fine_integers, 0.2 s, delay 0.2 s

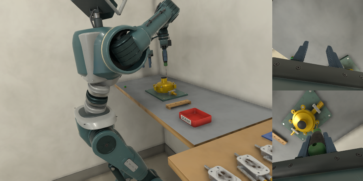R 465 121 212, 2 -1 -100, 58 81 0, 32. L 482 402 135, 1 0 -100, 50 -87 0, 50. Base. Camera -234 -866 380, 41 87 -29, 88 -45 -11
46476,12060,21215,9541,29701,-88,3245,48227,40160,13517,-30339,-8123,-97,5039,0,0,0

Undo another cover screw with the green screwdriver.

46534,12082,20810,-4759,30852,24,0,48293,40169,13452,-30336,-8122,-78,5039,-1,1,0
